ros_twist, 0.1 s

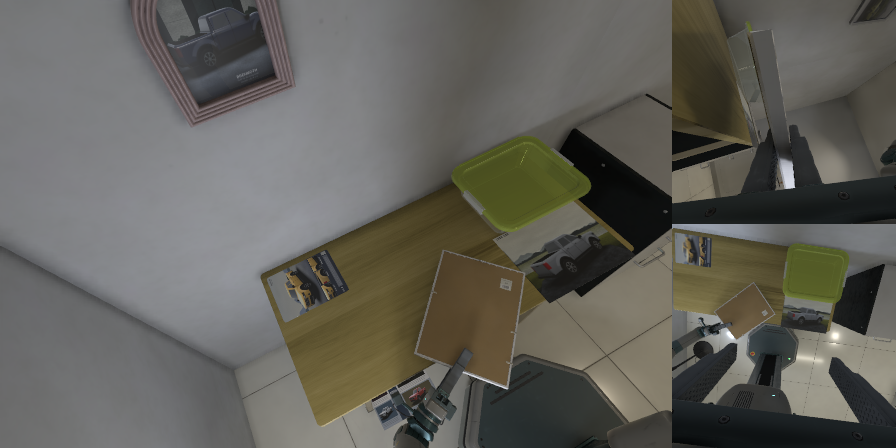R 438 -65 1611, 0 0 -100, 0 -100 0, 128. L 322 267 821, 41 -89 22, -16 16 97, 16. Camera 236 565 1787, 53 -15 -83, -43 -89 -11

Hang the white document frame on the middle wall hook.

right_twist: {linear: {x: 0.000, y: 0.000, z: 0.000}, angular: {x: 0.00, y: 0.00, z: 0.00}}
right_gripper: {position: 0.128}
left_twist: {linear: {x: 0.038, y: -0.008, z: 0.218}, angular: {x: -0.39, y: -0.47, z: 0.35}}
left_gripper: {position: 0.000}
